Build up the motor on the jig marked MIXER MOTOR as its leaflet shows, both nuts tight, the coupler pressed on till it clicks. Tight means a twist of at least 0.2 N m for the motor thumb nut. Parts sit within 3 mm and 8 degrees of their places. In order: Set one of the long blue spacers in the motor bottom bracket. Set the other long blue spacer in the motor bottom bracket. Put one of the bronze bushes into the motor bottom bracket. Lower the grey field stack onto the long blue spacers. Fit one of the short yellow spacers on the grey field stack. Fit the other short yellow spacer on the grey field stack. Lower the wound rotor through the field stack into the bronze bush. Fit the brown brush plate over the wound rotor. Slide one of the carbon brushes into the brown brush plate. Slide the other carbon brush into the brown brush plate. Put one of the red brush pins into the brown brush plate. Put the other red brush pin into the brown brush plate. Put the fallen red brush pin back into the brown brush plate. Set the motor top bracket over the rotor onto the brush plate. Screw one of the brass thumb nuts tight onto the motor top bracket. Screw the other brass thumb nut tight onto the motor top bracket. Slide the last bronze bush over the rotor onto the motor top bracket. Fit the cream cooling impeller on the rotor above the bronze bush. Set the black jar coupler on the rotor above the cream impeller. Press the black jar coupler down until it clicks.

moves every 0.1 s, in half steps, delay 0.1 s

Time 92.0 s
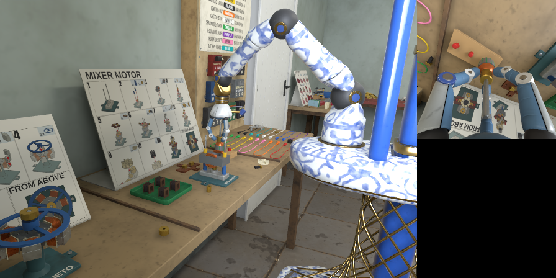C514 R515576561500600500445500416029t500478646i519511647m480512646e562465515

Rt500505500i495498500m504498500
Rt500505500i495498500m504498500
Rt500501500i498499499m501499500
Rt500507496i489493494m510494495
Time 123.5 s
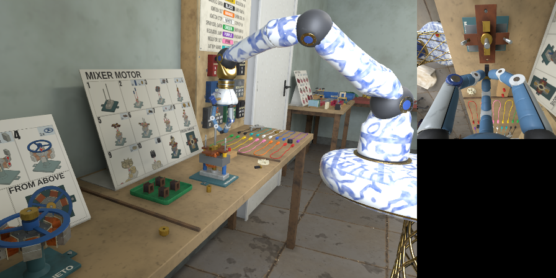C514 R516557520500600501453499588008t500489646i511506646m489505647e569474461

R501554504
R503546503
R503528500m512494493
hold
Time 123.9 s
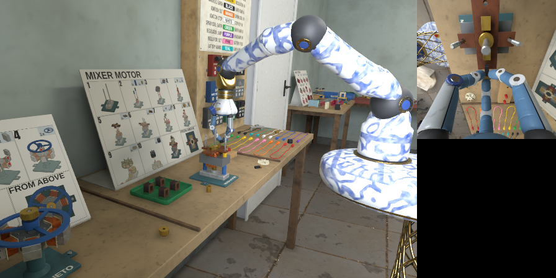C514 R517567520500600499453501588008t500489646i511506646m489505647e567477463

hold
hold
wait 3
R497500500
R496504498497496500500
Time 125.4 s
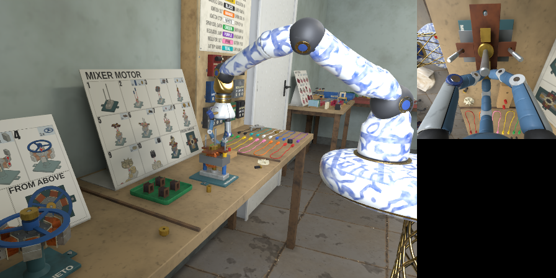C514 R514570518500600498452502588008t500489646i511506646m489506647e566479462

hold
hold
Rt500497499i503501500m501500500
hold
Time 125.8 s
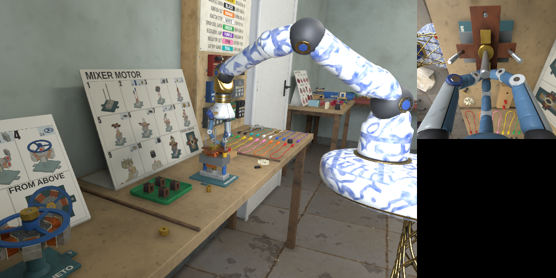C514 R514570517500600498452502588008t500489646i511506646m489506647e566479462

Rt500497500i502502500
Rt500496500i502503500
Rt500496500m501500500
Rt500496500i502503500
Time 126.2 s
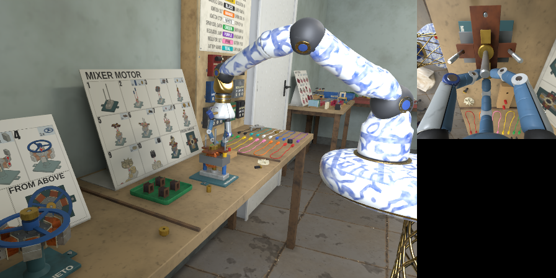C514 R514570517500600498452502588013t500485645i514508646m489506647e566479462

Rt500494501i503501500
Ri503501500
Rt500496501i503501500
Rt500497501i503502500
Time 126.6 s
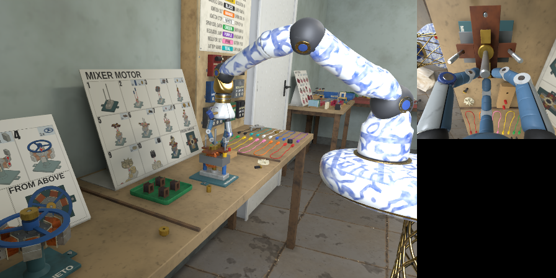C514 R514570517500600498452502588020t500478646i517510646m490506647e566479462

Ri504502500
hold
Rt500499500m506497497
hold
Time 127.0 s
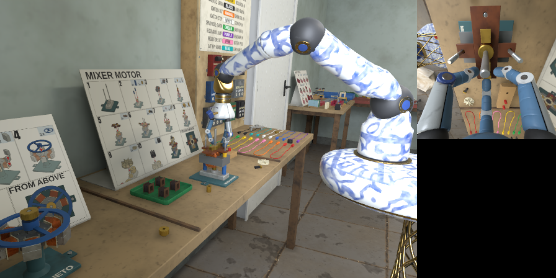C514 R514570517500600498452502588024t500476647i521512646m490506647e566479462

Rm506497497
Rm505497497
Rm503498498
hold
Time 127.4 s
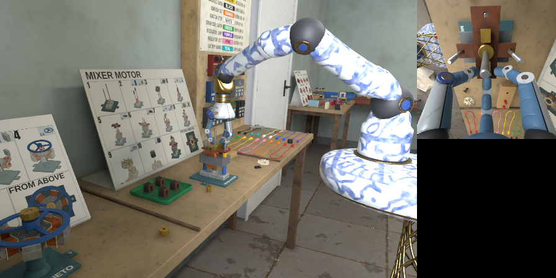C514 R514570517500600498452502588020t500476647i521512646m496503644e566479462

hold
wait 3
R500498500t500503500i497498500m484509504
hold
R500498500
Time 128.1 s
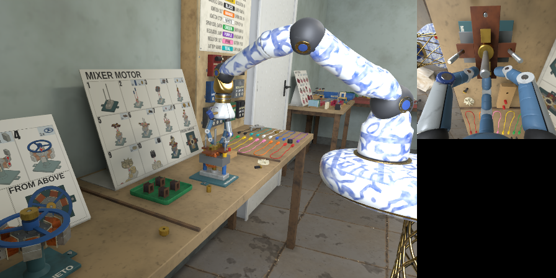C514 R514570517500600498452502588020t500476647i521512646m496503643e566479462

R500494500
R501474502e505494493
R508456504500496500500
R528458516500476500500
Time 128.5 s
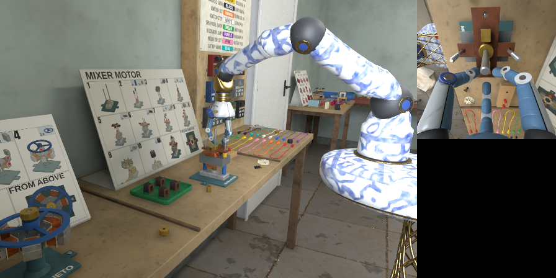C514 R514567517500600498452502588026t500479647i518511646m482511647e566478462

R551476528500456500500
R565504535502444499500
R567526536502438499500
R566538537502438499500e514480527
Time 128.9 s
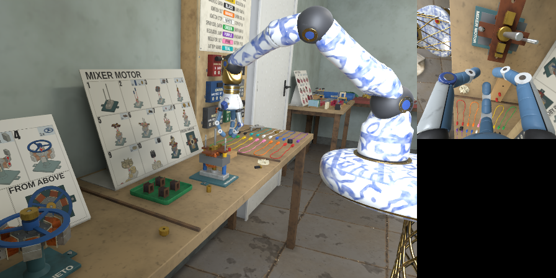C514 R524562522500600498430501571026t500479647i518511646m482511647e571470464

R566540537502438499500e511484530
R565542535502438499500e512484534
R565542535500438500500e513484541
R566542537500438500500e512488544
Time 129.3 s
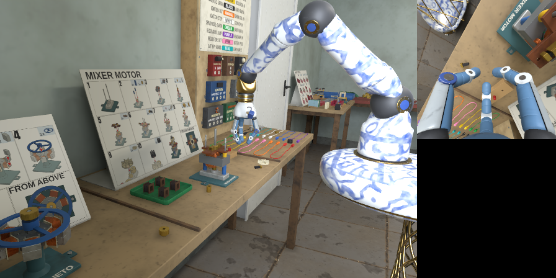C514 R538571530500600499405501533026t500479647i518510646m482511647e574466471

R565544535502438499500
R559550532502438499500
R551554528500440500500
R535552518500454500500
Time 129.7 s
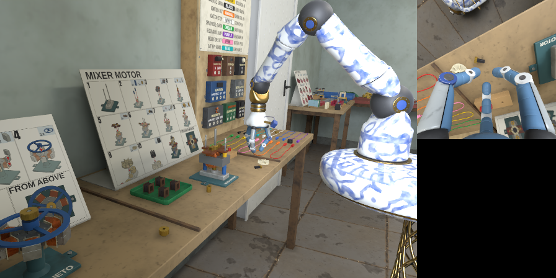C514 R551581537500600500401500488026t500479647i518510646m482511647e577464482

R518544509500472500500
R504526502500486500500
hold
R500500500
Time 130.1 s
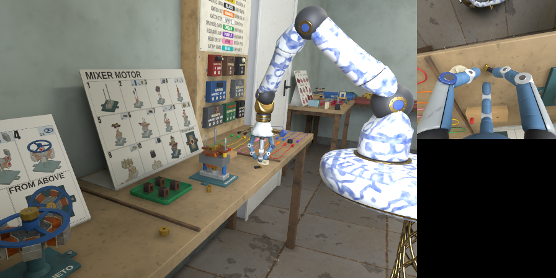C514 R556590539500600499406500465026t500479647i518510646m482511647e577467490

hold
hold
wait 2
R502518499
R500536497
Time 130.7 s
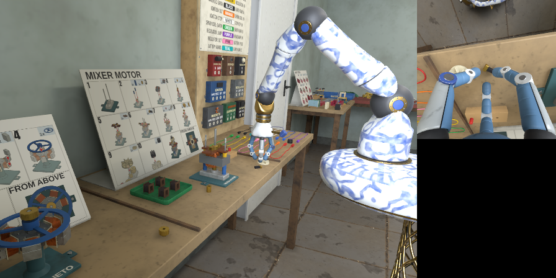C514 R556591539500600500407500464026t500479647i518510646m482511647e577467490

R499536498
R500526500e485518504
R501514502e492510499
R500506500e497504500
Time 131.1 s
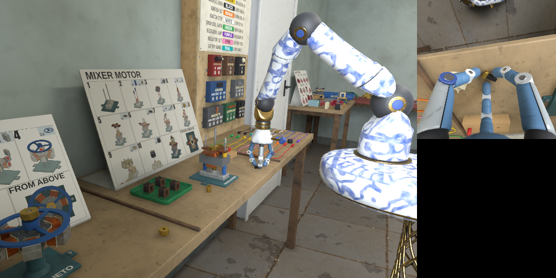C514 R556597539500600499407500464026t500479647i518510646m482511647e574471492

Re500498500
hold
Rt500503500i498499500m503498500
Rt500505500i496498500m505497500
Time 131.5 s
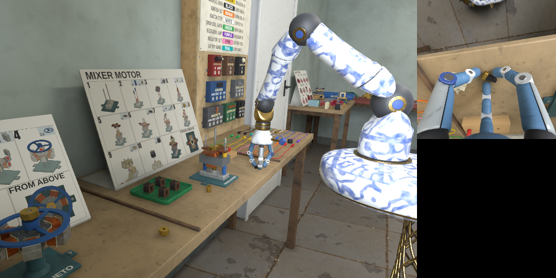C514 R556598539500600500407500464026t500479647i518510646m482511647e573471492

Rt500505500
Rt500505500i496498500m505497500
Rt500505500i496498500m505497500
Rt500505500i496498500m505497500
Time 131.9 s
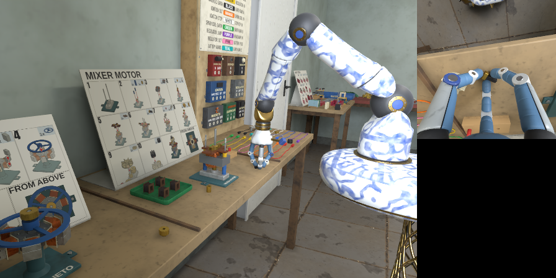C514 R556598539500600500407500464017t500484647i515509646m486508647e573471492

Rt500505500i496498500m505497500
Rt500501500i496497500m501499499
R500500500502498499500t500503498i497498498m505497497
Rt500507496i493495495m509495494
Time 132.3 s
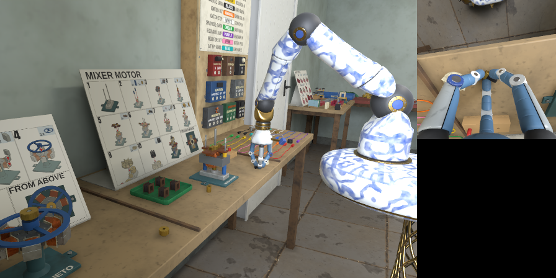C514 R556598539500600500407500464010t500487648i512507647m489507648e573471492

R500500500500500500500t500510494i490494493m513492492
Rt500510495m512493493
Rt500509496
hold
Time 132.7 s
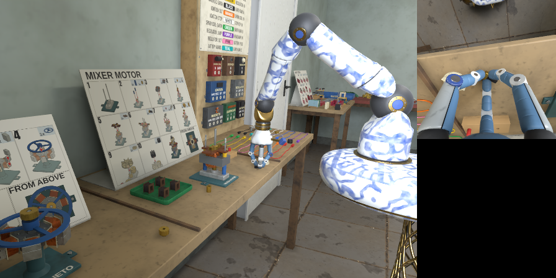C514 R556598539500600500407500463008t500488646i511507646m490506646e573471492

Rm510492494
hold
hold
R500472500
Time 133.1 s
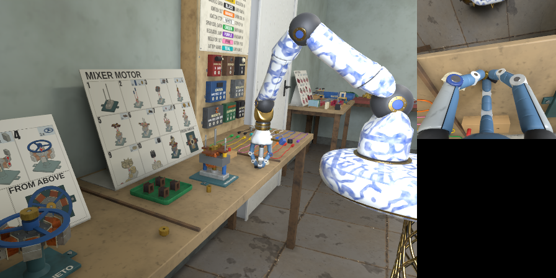C514 R556598539500600500407500463008t500488647i511507646m490506646e573471492

R500442500
R502416499
R499400498500502500500
R493394495500506500500
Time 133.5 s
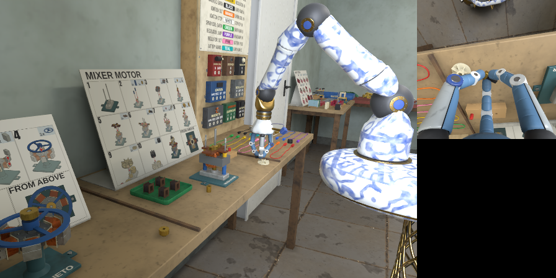C514 R556584539500600500407500463008t500488647i511507646m490506646e578465488

R487400487500514500500e535464454
R476420480499534498500
R467442472499554498500
R460458466500564500500
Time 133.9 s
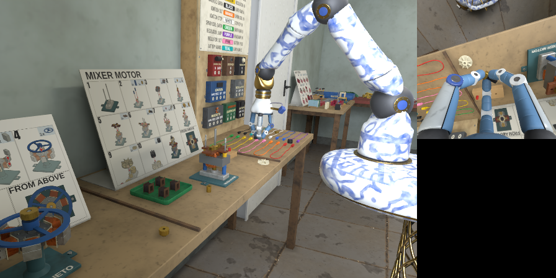C514 R552565536500600500402500481008t500488647i511507646m490506646e585457478

R452468459500566500500
R449476456500564500500
R448482458498564501500e479520455
R448484458498564501500
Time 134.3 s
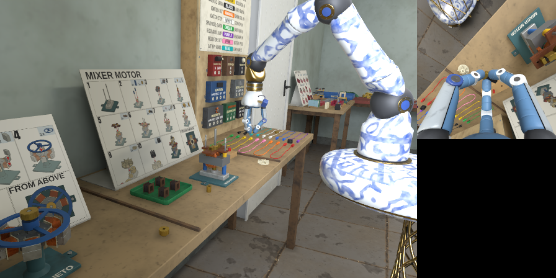C514 R542559528500600501404500528008t500488647i511507646m490506646e583458469

R448484455498564501500
R448484455500564500500
R449482456500564500500
R449482456498566501500e481528464
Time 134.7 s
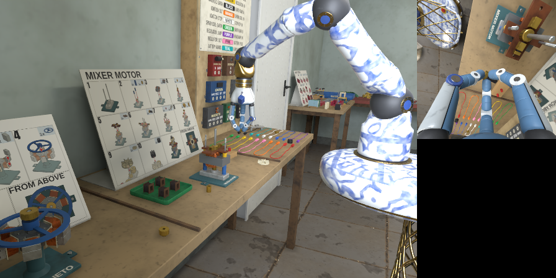C514 R531555519501600500427500569008t500488647i511507646m490506646e579463460

R450484458500566503500e479530465
R449484459501564502500e482530468
R448484458498564501500t500509495i491494495m509491494e483530475
R449482456498564501500e482530478
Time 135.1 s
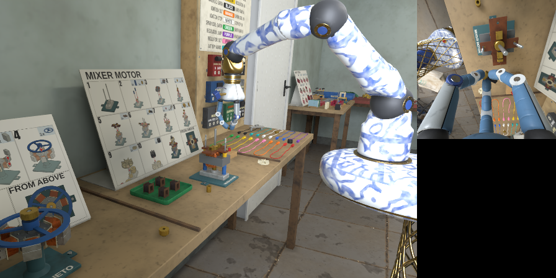C514 R521552511501600501462500592008t500488647i511507646m490506646e575469453

R449484456498564501500e484530480
R449488456500564503500e482532484
R448494458498564501500
R452510459500564500500
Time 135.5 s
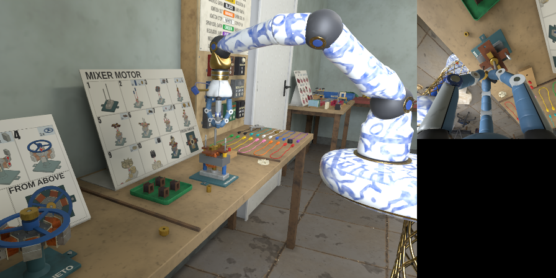C514 R509549500500600500514500599008t500488646i511506646m490505646e571476449

R458532464500558500500
R470564475500536503500
R484584487500514503500e481542487
R495578497e486536489
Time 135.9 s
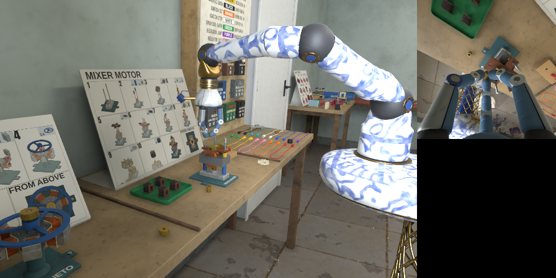C514 R501558494501600500546500589008t500488646i511506646m490505646e566484447

R499558498e489526493
R501530502
hold
R500500500
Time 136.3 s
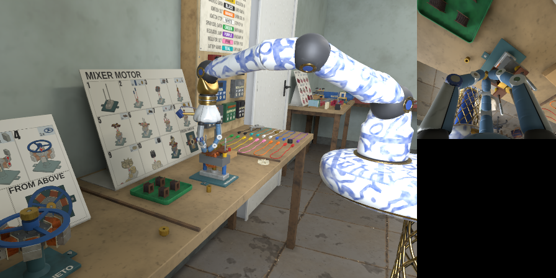C514 R501569494500600500546500589008t500488646i511506646m490505646e564490445

hold
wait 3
R501500502
R503504503499498498500
R505504506t500510495i492493495
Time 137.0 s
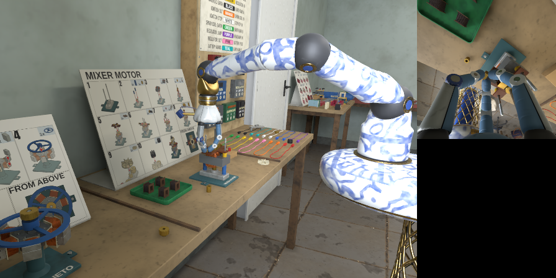C514 R501569494500600500546500589008t500488646i511506646m490505646e564490445

R506504508499498498500
R506502508
R505500509
R505500509
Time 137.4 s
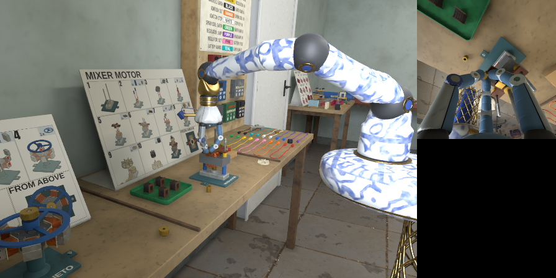C514 R502570495501600499545500589008t500488646i511506646m490505646e564490446

R505500509
R503498507
hold
R501500502
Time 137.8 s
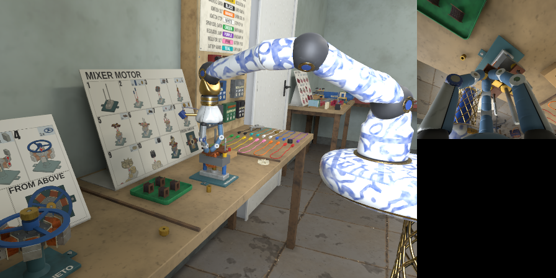C514 R502569497501600499545500589008t500488646i511506646m490505646e563490447

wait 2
Rt500501500i503501500m497501500
hold
Ri503501500
Ri503501500m497501500
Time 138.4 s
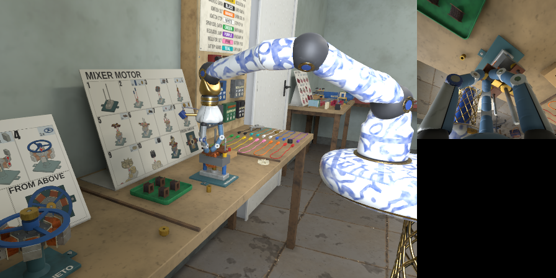C514 R503570497501600499545500589011t500487647i512507646m488507646e563490447

Rt500501500i503501500m497501500
Ri503502500
Rm497502500
Ri502502500
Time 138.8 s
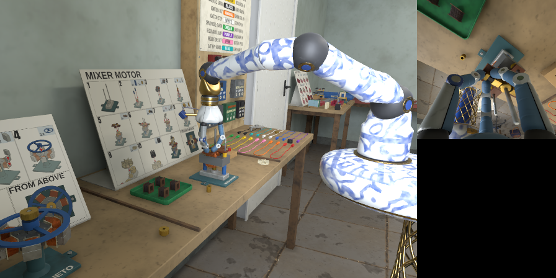C514 R503570497501600499545500589014t500488647i515508646m486508646e563490447

Ri503502500m498502500
Ri504502501m498502500
Ri504502501m497502500
Rm497502500
Rt500507497m497502500
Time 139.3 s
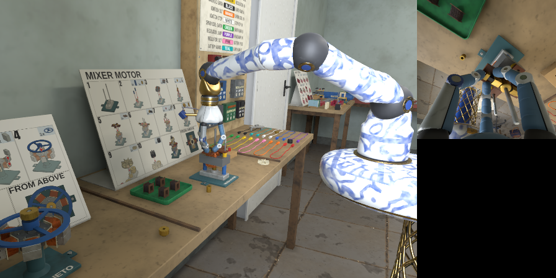C514 R503570497501600499545500589021t500488647i520511646m482510646e563490447

hold
Rt500507498m498501500
Rt500504499
Rt500503499
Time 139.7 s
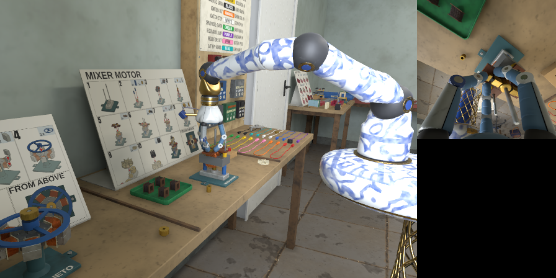C514 R503570497501600499545500589020t500494644i521512647m480512646e563490447

hold
hold
hold
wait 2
R500498500t500481503i498499500m503498500
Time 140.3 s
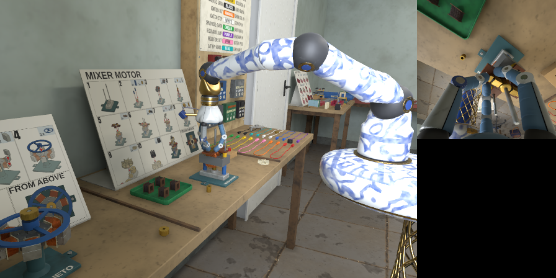C514 R503570497501600499545500589018t500497643i521512647m479512647e563490447

hold
R500498500
R500494500
R500474500
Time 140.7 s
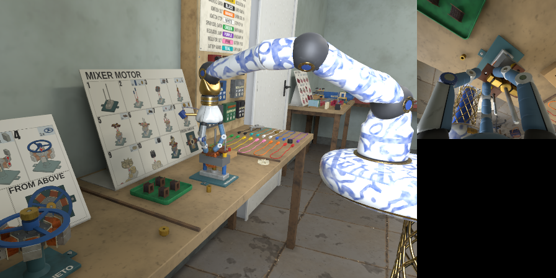C514 R503569497501600499545500589027t500479646i519511647m481511647e564490447

R501448502
R504422505
R506408513500498500500e513468513
R514424546502488499500
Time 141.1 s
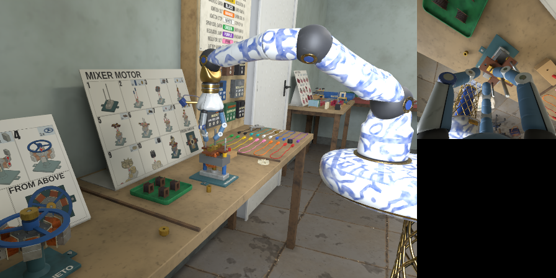C514 R503557498501600499545500589027t500478646i519511647m481511646e566485448

R522452578502476499500
R528488598499468498500
R532516603500466500500
R530528604500466500500e485506558
